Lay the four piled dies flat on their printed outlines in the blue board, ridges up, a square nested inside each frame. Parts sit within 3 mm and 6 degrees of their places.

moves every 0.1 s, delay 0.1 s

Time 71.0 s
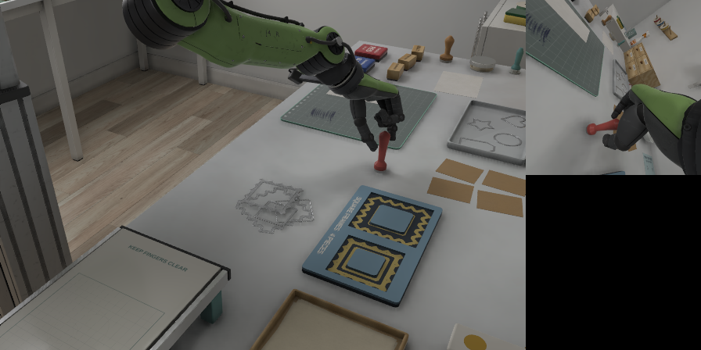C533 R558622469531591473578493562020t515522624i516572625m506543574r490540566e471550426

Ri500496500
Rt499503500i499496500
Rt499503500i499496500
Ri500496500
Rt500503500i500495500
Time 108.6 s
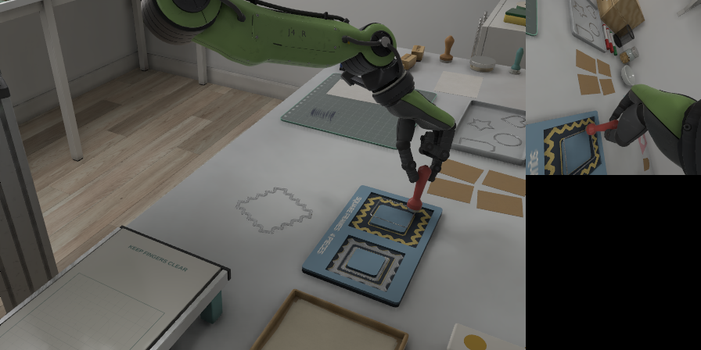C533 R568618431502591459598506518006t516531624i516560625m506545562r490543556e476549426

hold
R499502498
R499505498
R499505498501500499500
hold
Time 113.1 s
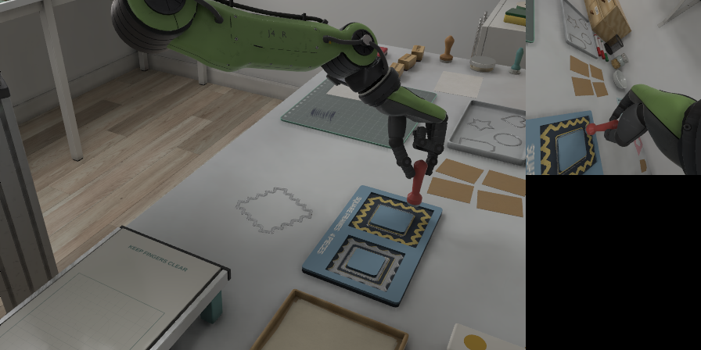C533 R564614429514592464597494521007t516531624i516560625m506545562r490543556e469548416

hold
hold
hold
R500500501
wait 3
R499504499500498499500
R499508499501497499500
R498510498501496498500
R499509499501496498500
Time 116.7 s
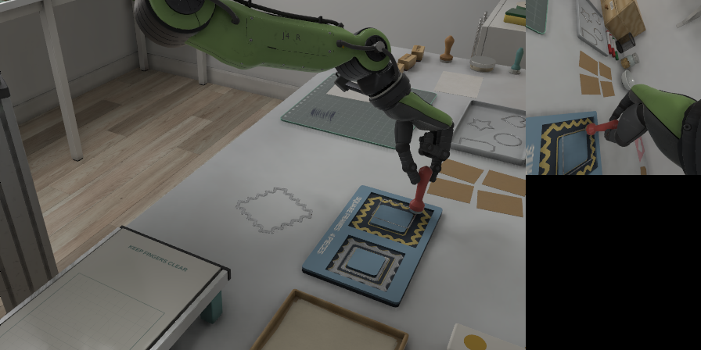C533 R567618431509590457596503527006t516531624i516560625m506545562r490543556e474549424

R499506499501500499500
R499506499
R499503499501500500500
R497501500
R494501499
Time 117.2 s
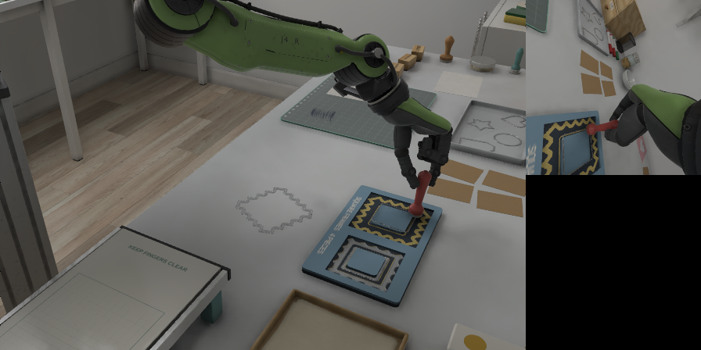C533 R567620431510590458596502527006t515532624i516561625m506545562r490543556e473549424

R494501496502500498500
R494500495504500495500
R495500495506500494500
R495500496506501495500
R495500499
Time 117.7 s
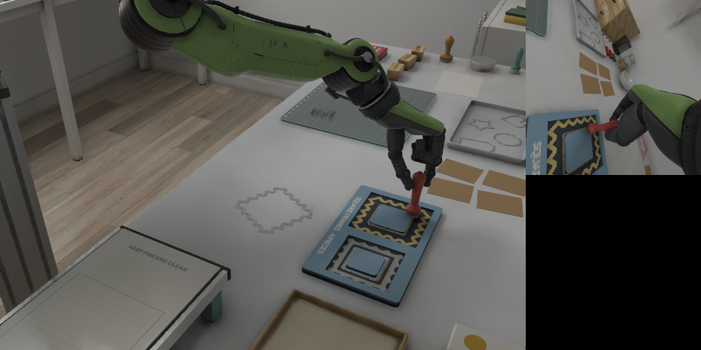C533 R565620430515592463596495527006t515532624i516561625m506545562r490543556e469549419

R495501502502500500500
R495501503
R495500503
R496498501
R498494501499499500500
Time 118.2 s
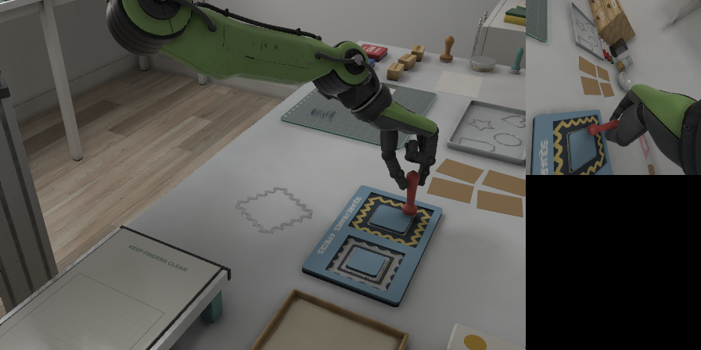C533 R562620430516593467596492526006t515532624i516561625m506545562r490543556e466549416

R500489501499499499500
R500486501
R499490501
R499496501500500500500
hold
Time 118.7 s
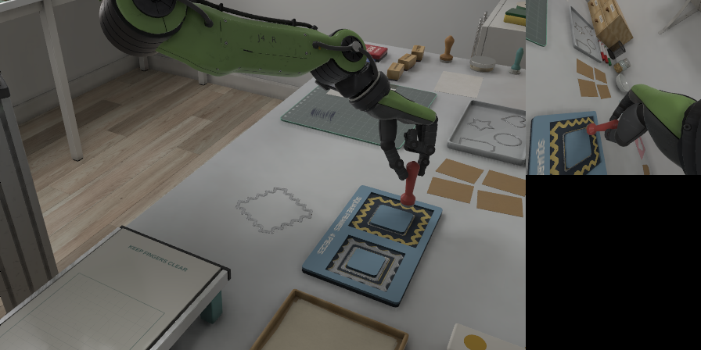C533 R562615431518592466596492527006t515532624i516561625m506545562r490543556e465548414

hold
B500500505
B500500519
R501499501 B500500538
R501499502 B500500550
R501500503 B500500550
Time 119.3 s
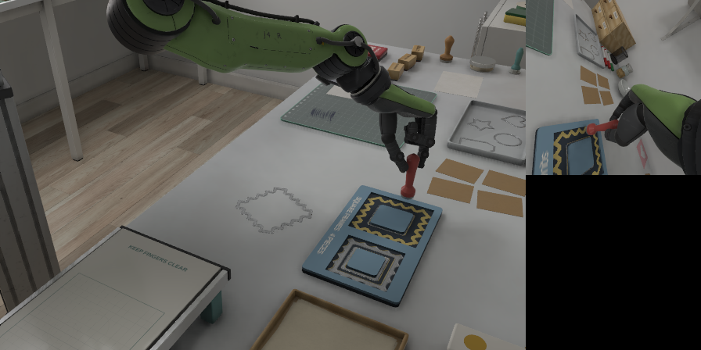C533 R564615439519592467594491532006t515532624i516561625m506545562r490543556e469548417

B500500538
R499500499 B500500519
hold
R499500497
hold
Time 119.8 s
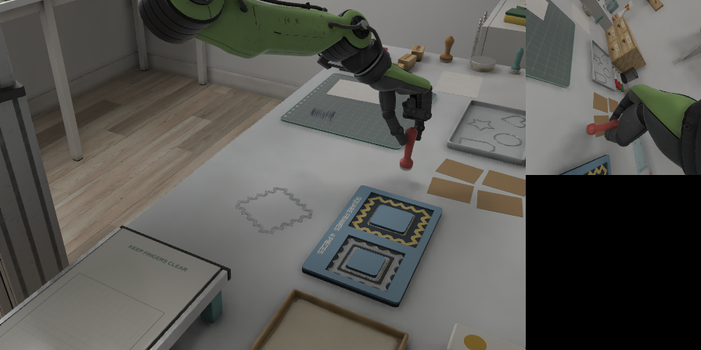C533 R568615458523592469590492542006t515532624i516561625m506545562r490543556e475548426

hold
hold
R488498499499496500500
R475497498497491499500
R465497496497487499500
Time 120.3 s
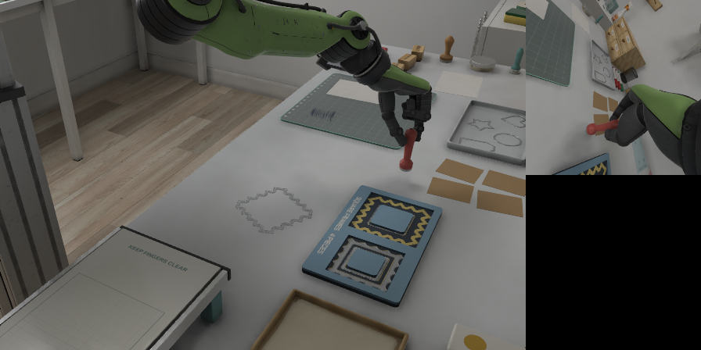C533 R566615458524592469590492544006t515532624i516561625m506545562r490543556e474548424

R461498497497485499500
R456500497497483500500
R454501496497482501500
R452503495497482501500
R451504494498481502500
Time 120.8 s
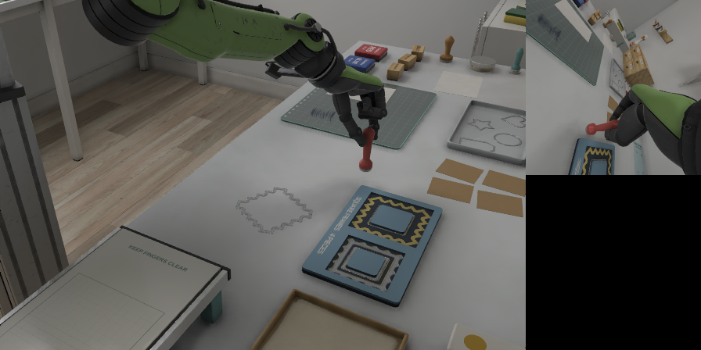C533 R546614456533590471574494567006t515532624i516561625m506545562r490543556e463542407

R451504494499482502500
R453504493500483503500
R456505493500484503500
R460507492501486502500
R466508493501489502500
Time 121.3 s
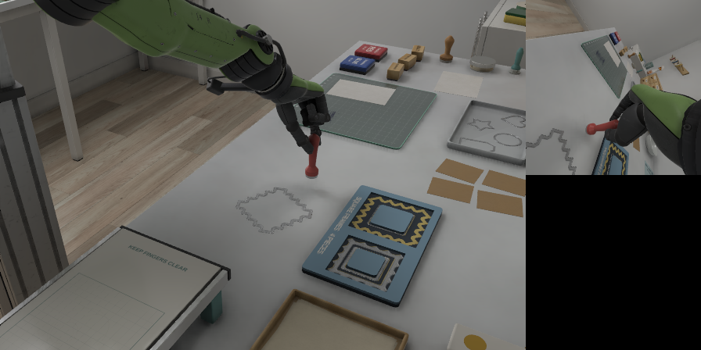C533 R522616453538591481549498587006t515532624i516561625m506545562r490543556e454531394

R472508494501493502500
R483505497501496501500
hold
hold
hold
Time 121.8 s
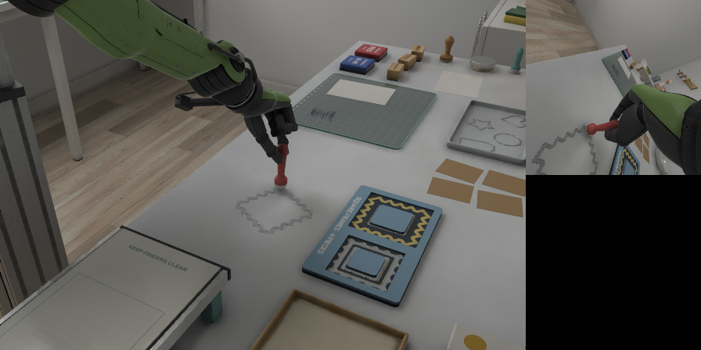C533 R510619451538592487538497593006t515532624i516561625m506545562r490543556e448529391

hold
R498503500
R497507500500500499500
R498508500
R500505500
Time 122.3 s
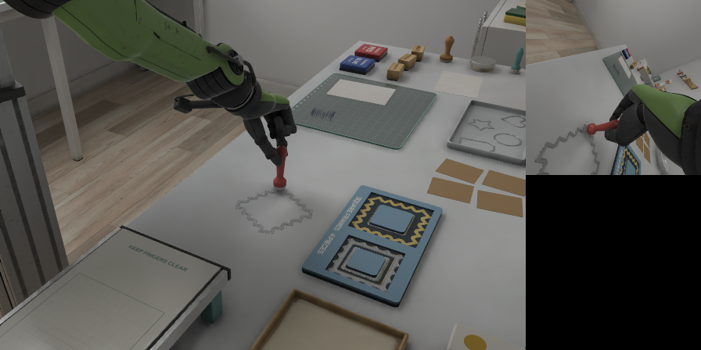C533 R510621451538591487538497593006t515532624i516561625m506545562r490543556e447530392

hold
hold
R500498501
R500495501
R501492500500500501500
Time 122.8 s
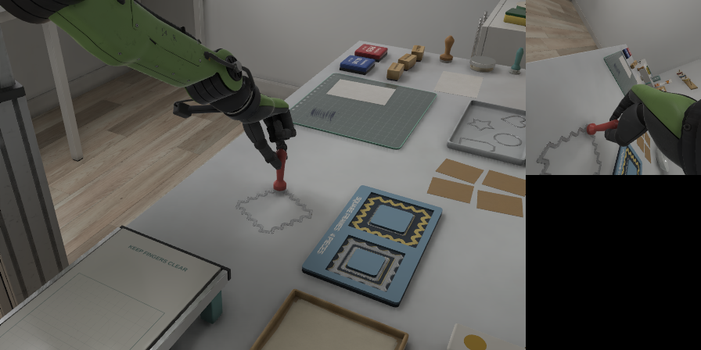C533 R510622451539591487538497592006t515532624i516561625m506545562r490543556e446531393

R502489500500500502500
R502484501499500503500
R502481502498500503500
R501487501
R500495500
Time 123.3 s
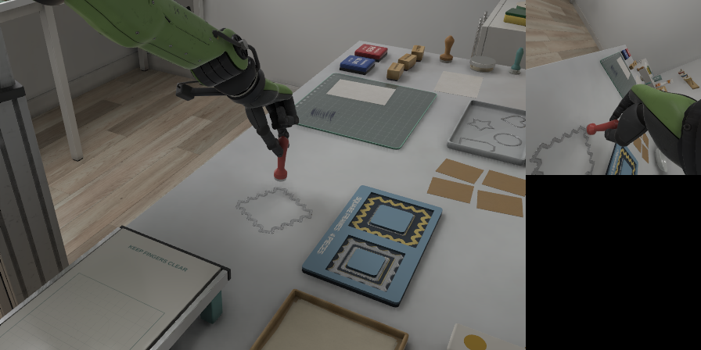C533 R510615452536592486538499592006t515532624i516561625m506545562r490543556e452524389

hold
hold
R499506500501500499500
R498513500501500498500
R498516500501500497500
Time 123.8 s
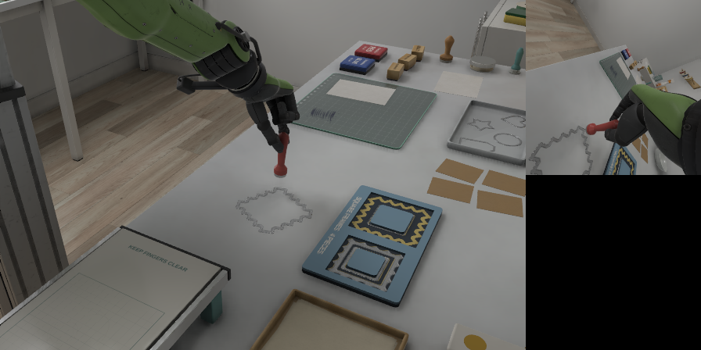C533 R510615451535592486538500593006t515532624i516561625m506545562r490543556e453524389

R498515500501500497500
R499512500
R499508500
R500505500
R500503500501500500500
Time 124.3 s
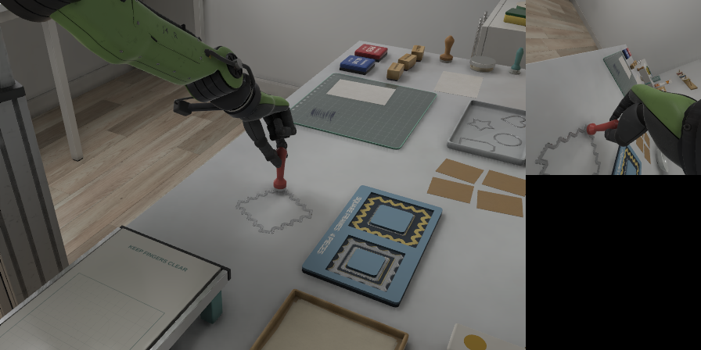C533 R510621451539591487538497592006t515532624i516561625m506545562r490543556e446531392

hold
R500500500500500500500
R500498500
R500495501
R501491501499500501500
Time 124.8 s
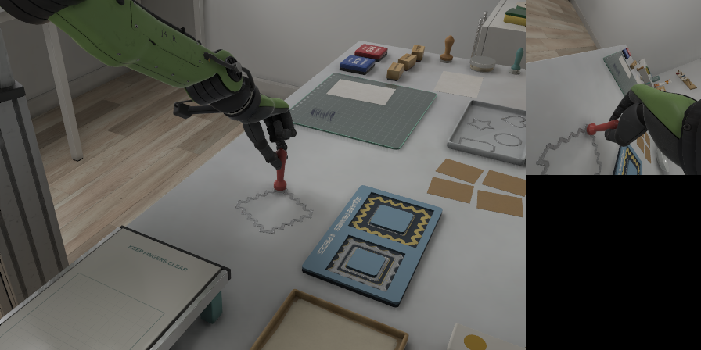C533 R510622451539591487538496592006t515532624i516561625m506545562r490543556e446531393

R502488500499500502500
R502484500499500503500
R502481501499500503500
R501487502499500502500
R500495501
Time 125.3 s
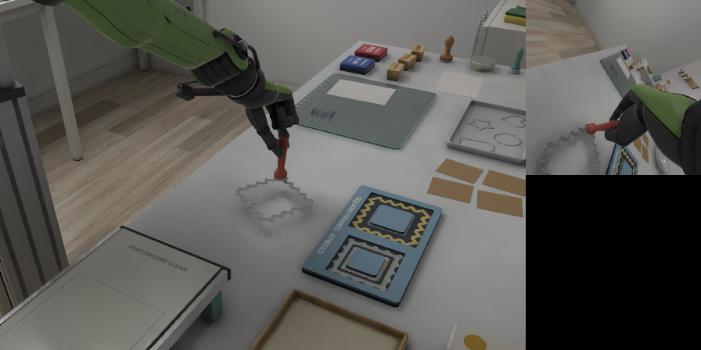C533 R510615452536592486538499592006t516532624i516561625m506545562r490543556e452524389

hold
hold
R508498499498502500500
R516497497497505499500
R522497496496508499500
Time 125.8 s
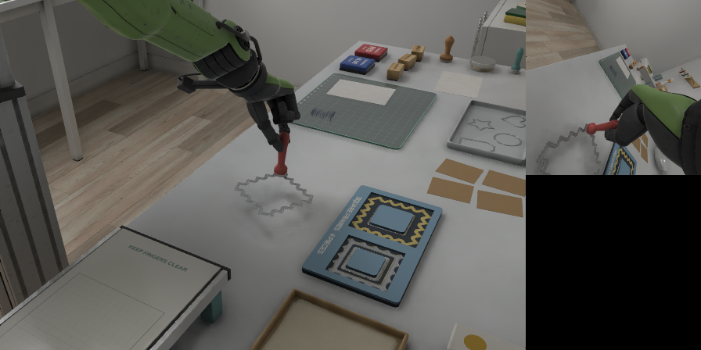C533 R511613451535592484539501592006t516532624i516561625m506545562r490543556e454523388

R524499495496511499500
R526499494497512498500t500510497i501490497
R529500493497514498500
R532500492497516498500
R533501492497517498500
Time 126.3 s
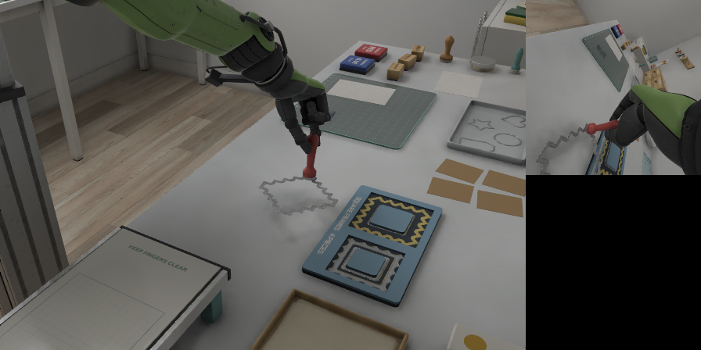C533 R526613447532590471559505580006t515532624i515561625m506545562r490543556e460528393

R534501492498517498500
R536501491499518498500
R536501490499518498500
R537502489499519498500
R537502489500519498500
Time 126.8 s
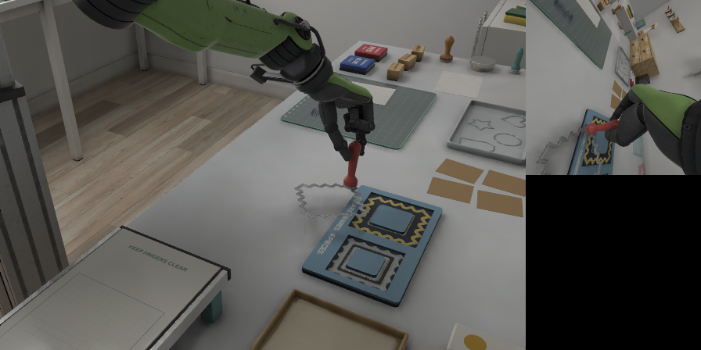C533 R542614442524588460580505560006t515532624i515561625m506545562r490543556e464535401

R536502489500519499500
R535502489500518499500
R534502489501517499500
R531503489501515500500
R528503489501514500500
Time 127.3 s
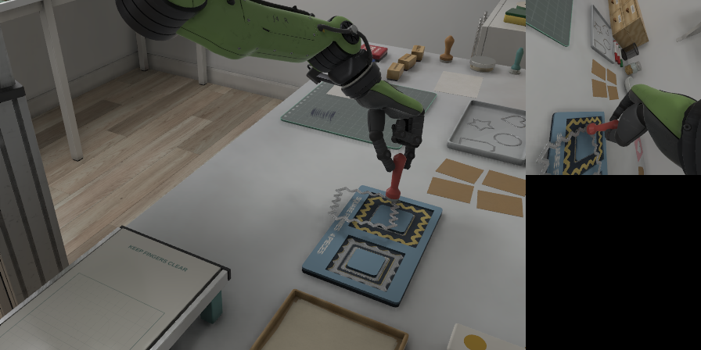C533 R561616436510589455596503527006t515532624i515561625m506545562r490543556e475543418

R525504491502512500500
R520504492502510500500
R511502495501506500500
R504500498500502500500
R500499499
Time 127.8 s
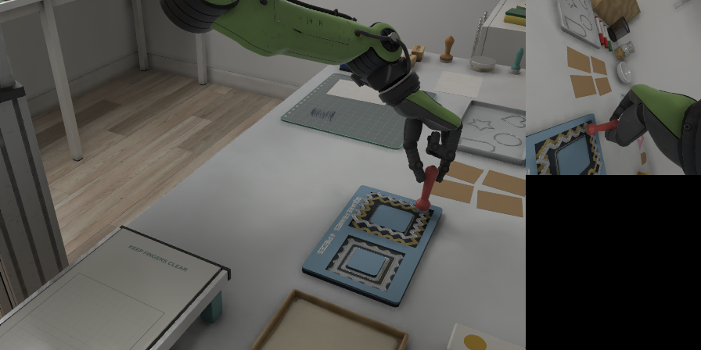C533 R571618432501590456599504510006t515532624i515561625m506545562r490543556e483544427

hold
hold
R500499500
R500501500
R500503500
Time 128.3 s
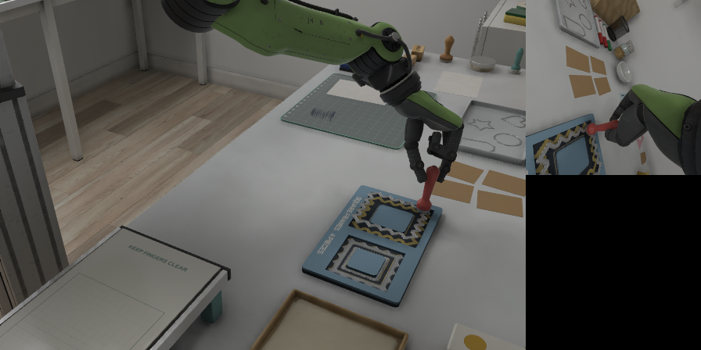C533 R571618432501590456599504510006t515532624i515561625m506545562r490543556e482544426

R500504501501500500500
R501503501
R502502501
R504501501
R503500500501500499500
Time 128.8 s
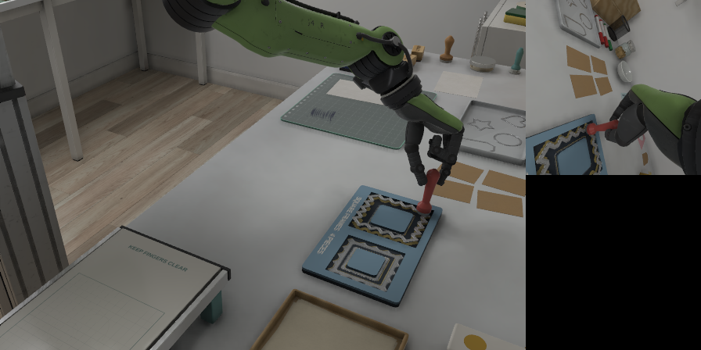C533 R571620432501590457599504510006t515532624i515561625m506545562r490543556e483544428

R499499498503501496500
R496499496506501494500
R495499495507500494500
R495499495506500495500
R496499496503500497500
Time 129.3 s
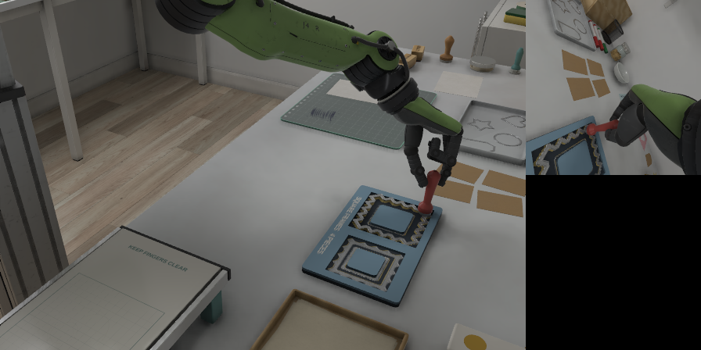C533 R571620431507593463599496509006t515532624i515561625m506545562r490543556e481544423

R497500496
R496500495
R496498495
R497496497500500499500
R499491500
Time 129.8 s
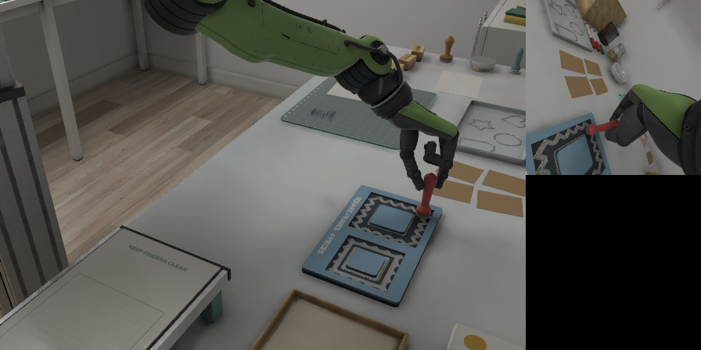C533 R569620429509593466599493509006t515532624i515561625m506545562r490543556e478542419

R499487501499500499500
R499488501
R499494501499500500500
hold
hold
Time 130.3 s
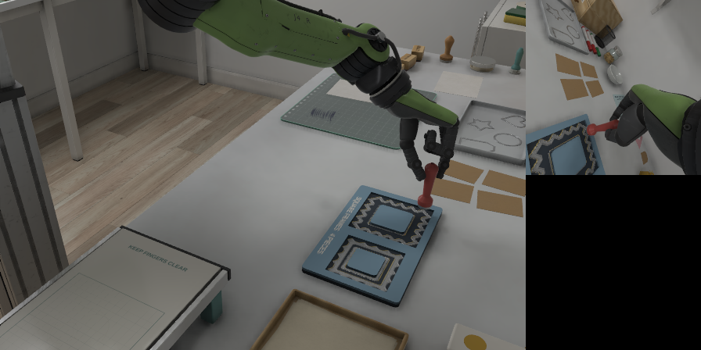C533 R569615429511593465599492509006t515532624i515561625m506545562r490543556e478540415

hold
R497498512499495500500
R494496525499491501500
R491497536498488501500
R490500541498486502500
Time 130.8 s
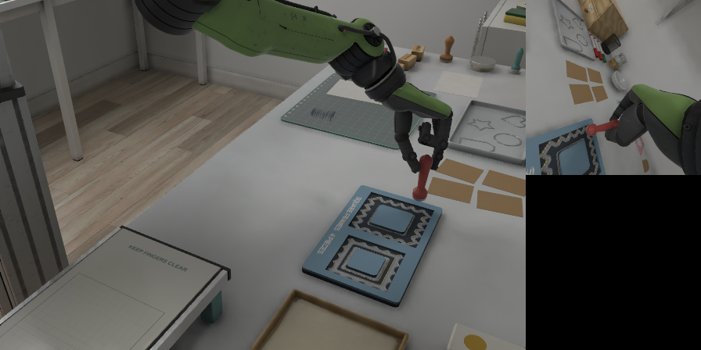C533 R567614435513593464598493518006t515532624i515561625m506545562r490543556e477541416

R489503545499484501500
R488505546499483501500
R488507545499483501500
R488509542499484500500
R489511537500486500500
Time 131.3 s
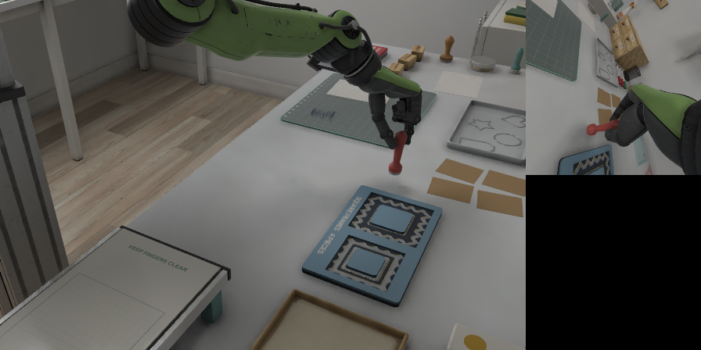C533 R562616459522592467589496546006t515532624i515561625m506545562r490543556e473548423

R491512529500489499500
R494508516500493499500
R497503505
hold
hold
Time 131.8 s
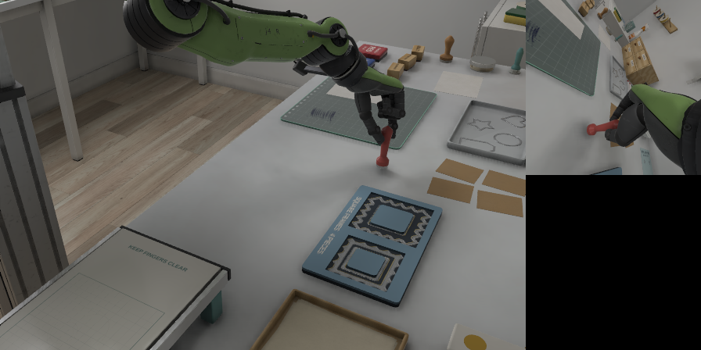C533 R559620469527591470582495558006t515532624i515561625m506545562r490543556e470552429

R499505501500501501500
R498509501
R499509501501500501500
R500505500
hold
